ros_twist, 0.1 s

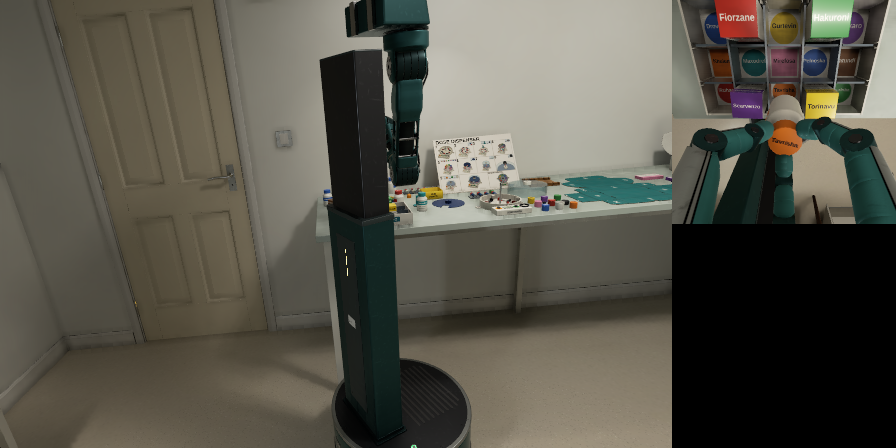R 149 331 1031, 0 0 -100, 56 -83 0, 27, tips 0 -20 152, 19 11 152, -20 12 152. Base. Camera -687 -1013 1396, 41 86 -31, 89 -46 -9

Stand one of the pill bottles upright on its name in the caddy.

twist: {linear: {x: -0.005, y: 0.010, z: -0.083}, angular: {x: 0.00, y: 0.00, z: 0.00}}
gripper: {position: 0.013}
thumb: {thumb_x: 0.000, thumb_y: 0.000, thumb_z: 0.000}
index: {index_x: 0.000, index_y: 0.000, index_z: 0.000}
middle: {middle_x: 0.000, middle_y: 0.000, middle_z: 0.000}
cmd_vel: {linear: {x: 0.000, y: 0.000}, angular: {z: 0.00}}
